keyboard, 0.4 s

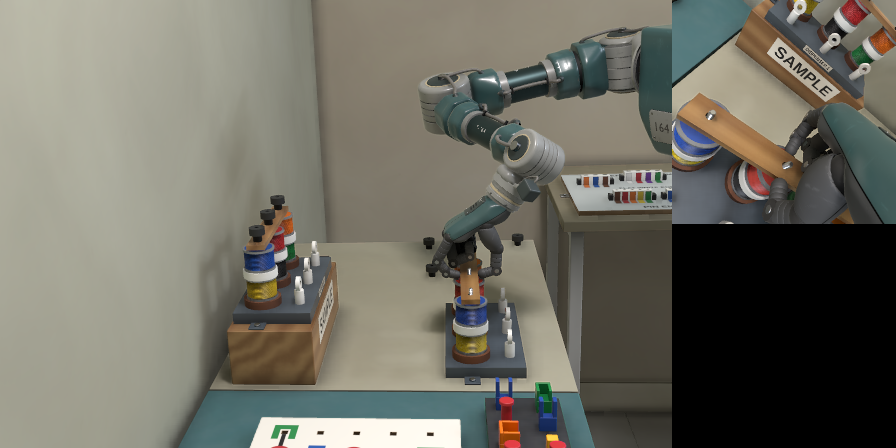R 184 512 1301, 1 100 -1, -99 1 10, 15, tips 17 26 107, 17 67 108, 6 45 62, -10 41 56, -22 42 51. Base. Camera 620, -2 30 95, 100 6 0

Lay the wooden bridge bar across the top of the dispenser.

> r18 w1 z7 thumb -1 -4 0 index -1 6 0 middle 0 0 5 ring 0 0 2 little -1 -1 4
